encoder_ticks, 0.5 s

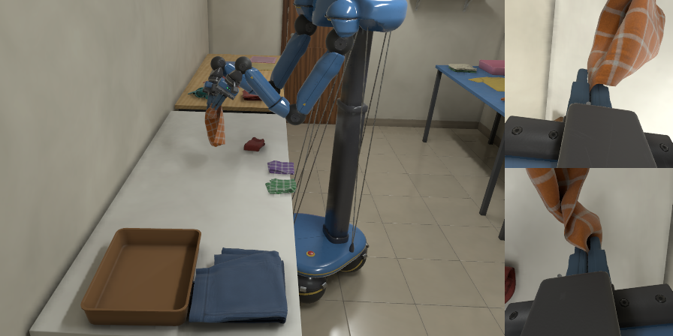R joints -4 22 103 25 -105 -77, 589 -90 261, 27 43 -86, 96 -3 28, 6. L joints -19 20 118 -5 -104 -84, 583 67 325, 55 -10 -83, -82 14 -56, 6. Torso joints 762. Base. Camera 825 1898 950, -20 -87 -45, -98 21 2
2005,2296,3221,2336,858,1168,6,1837,2279,3389,1990,863,1092,6,762,0,0,2048

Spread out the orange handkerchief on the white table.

1926,2307,3295,2145,817,1170,0,1861,2252,3381,1955,891,1142,4,762,0,0,2048
